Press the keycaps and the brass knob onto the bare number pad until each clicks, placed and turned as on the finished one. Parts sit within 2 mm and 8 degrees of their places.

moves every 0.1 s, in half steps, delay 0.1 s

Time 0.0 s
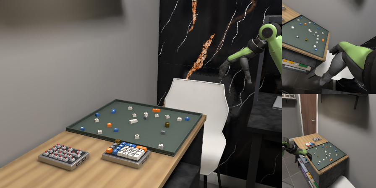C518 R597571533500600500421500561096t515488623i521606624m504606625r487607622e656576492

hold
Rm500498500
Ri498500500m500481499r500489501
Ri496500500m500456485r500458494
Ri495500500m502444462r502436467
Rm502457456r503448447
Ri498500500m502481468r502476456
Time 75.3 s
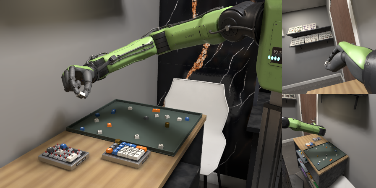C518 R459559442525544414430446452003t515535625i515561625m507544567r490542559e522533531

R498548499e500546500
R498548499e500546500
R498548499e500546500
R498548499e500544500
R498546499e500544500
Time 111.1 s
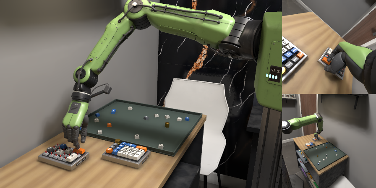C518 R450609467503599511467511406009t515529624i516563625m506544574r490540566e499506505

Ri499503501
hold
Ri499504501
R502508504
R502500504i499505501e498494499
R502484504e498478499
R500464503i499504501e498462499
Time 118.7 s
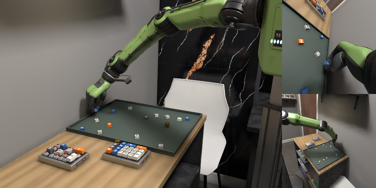C518 R450608547480594526429504430004t515533625i516559626m506544569r490541561e527515537

R458466414493484502500
R458470414495488506500
R457468415495490509500
R457460418495490509500
R459454419495490509500
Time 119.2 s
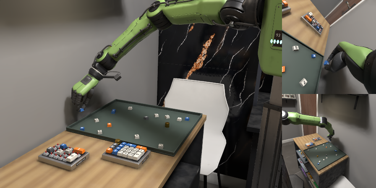C518 R438599525473595518438497421004t515533625i516559626m506544569r490541561e520508533

R461450421495490509500
R462446425495490509500
R464444426497490510500
R467444426497490510500
R471440424497492510500
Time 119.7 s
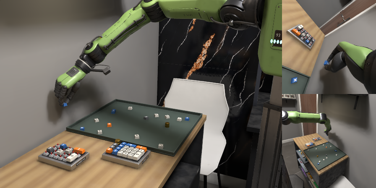C518 R428586504464592512446490416004t515533625i516559626m506544569r490541561e514501528

R474440423497492510500
R478440424497490510500
R484452439498492509500
R491464457498494506500
R497480478
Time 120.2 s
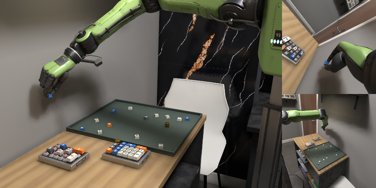C518 R421571485456589508454484413004t515533625i516559626m506544569r490541561e510492523

hold
hold
hold
R500502500
R500512500e502514501
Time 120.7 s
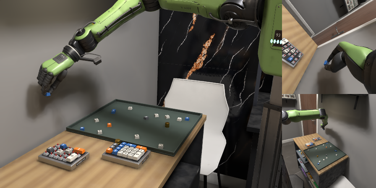C518 R421570484455589506455483413004t515533625i516559626m506544569r490541561e510491523

R500526500t502505499e502528501
R500540500e502540501
R500550500e502546501
R500558500e502550501
R498556499e502548501
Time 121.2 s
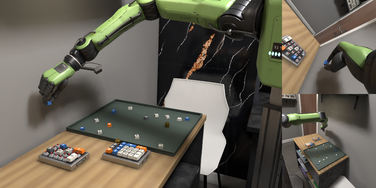C518 R421579484455589507454483413004t517533625i516559626m506544569r490541561e510499523

R497548498e502546501
R496548499e500546500
R496548499e502546501
R497550498e502546501
R497550498e502546501
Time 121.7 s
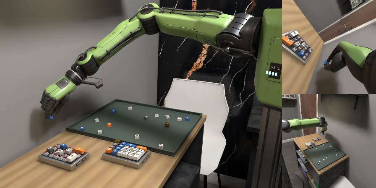C518 R422592484455589507454484413004t517533625i516559626m506544569r490541561e510512523

R496548499e500546500
R496546499e500544500
R496540499e500542500
R497528498t500504498e498534499
R498512499e500518500
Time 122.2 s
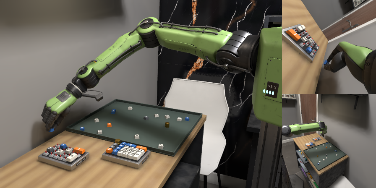C518 R421604484455589507454483413004t517533625i516559626m506544569r490541561e510524523

R501502498e500504500
hold
hold
hold
R504496482501498498500
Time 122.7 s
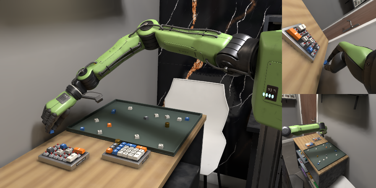C518 R421605484455589506454483413004t516533624i516559626m506544569r490541561e510526523

R507490462502498497500
R511488440503496492500
R518490428506496489500
R527500427507496488500
R532510433506498489500
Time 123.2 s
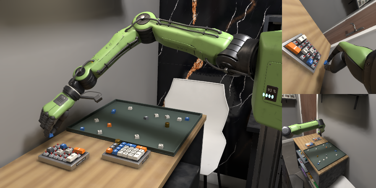C518 R424603471460591508456489411004t516533624i516559626m506544569r490541561e506519516

R531520453505498491500
R527522473503500492500
R516520490505502494500
R508516496505502497500
hold
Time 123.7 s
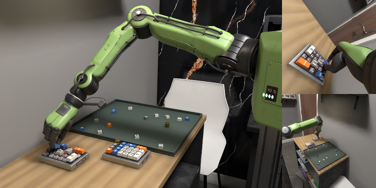C518 R431608462467594513455496411004t516533624i516559626m506544569r490541561e502514507

R500502500
Rt499504499i500495498
hold
R500500500502500501500
R498504499508496506500
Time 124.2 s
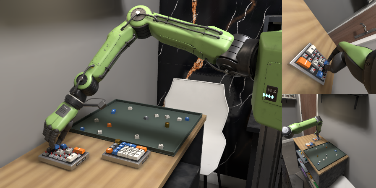C518 R431608462467593514455497411004t515533624i516559625m506544569r490541561e501514506

R500508497515492510500
R500508497512494507500
R501506498506498502500
R502504501503500500500
R500502500
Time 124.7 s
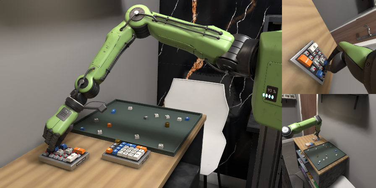C518 R431610462462590520459502409004t515533624i516559625m506544569r490541561e500513503

hold
hold
R501498498498504499500
R503498500496506499500
hold
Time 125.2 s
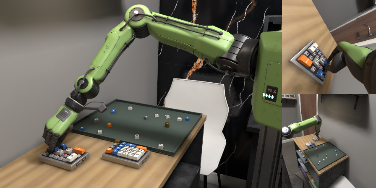C518 R431610462463591520457502410004t515533624i516559625m506544569r490541561e500513503

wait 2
Rt500502500i500498500
Rt499500500i500499500
Rt500499500i500501500
Rt500497500i500503500
hold
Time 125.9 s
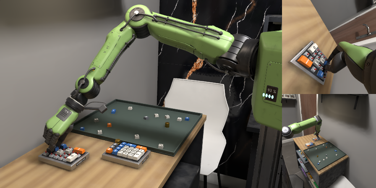C518 R431610462463591519456501410006t515531624i516559626m506544569r490541561e500513503

hold
Ri499503500m500500502r500499502
Rr500499504
Rm500500502r500499504
Rm500500502r500500503
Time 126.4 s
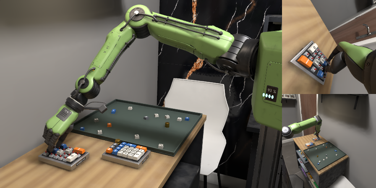C518 R431610462463591519456501410010t515529624i515564626m507544570r490540563e500513503

Rm500500502
Rm500500502r500500501
R501496498498500499500m500500502
R501494498497500500500
R500492500
hold
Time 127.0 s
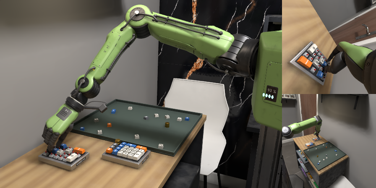C518 R431609462463591518456500410010t515529624i515564626m507544573r490540566e500513504

R500498500
hold
hold
R497498508498492486500
R497496513497484472500
R498494516499484472500
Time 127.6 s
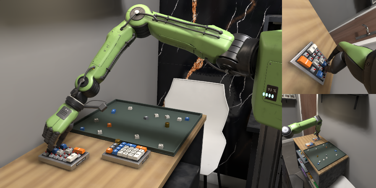C518 R431609462466592517458501409010t515529624i515564626m507544574r490540566e500513504

R502496514502486478500
R503498512505486484500
R503500512507486488500
hold
hold
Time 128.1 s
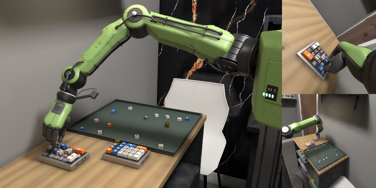C518 R432608466482597516472510405010t515529624i515564626m507544574r490540566e498513499

R500498500500500500500
hold
hold
R500502500
R500508500e500508500
R500514500e500518500
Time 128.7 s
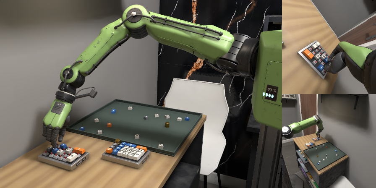C518 R432608467482597516473511404010t515529624i515564626m507544574r490540566e498513499

R500516500e500518500
Re500512500
Ri500502500
Ri500503500
hold
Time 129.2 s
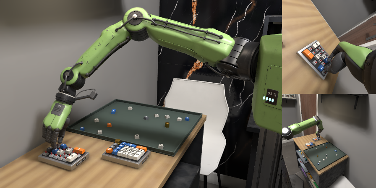C518 R431609466482597516473510404009t515529624i515562625m507544574r490540566e498515499

Ri499504501m500500501
R503510502
R503502502e498496499
R503488502e498480499
R502468501i499504501e498464499
R501448498i500500501e500454500
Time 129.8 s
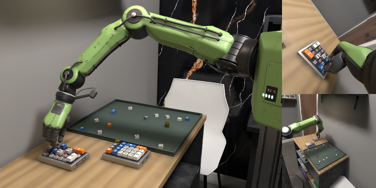C518 R432608467482597516473511404011t515529624i515566626m507544575r490540566e498513499

R501438498i500499500e502450501
R502444501i500498499e502452501
R502448501e500454500
R503452500i500499500e500456500
R503452500e500454500
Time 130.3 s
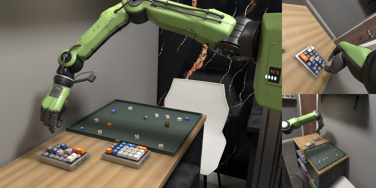C518 R431593466483597515474510404011t515529624i515565625m507544575r490540566e498501499

R504454501e500456500
R504458501e500456500
R503468500e498460499
R502482501e498478499
hold
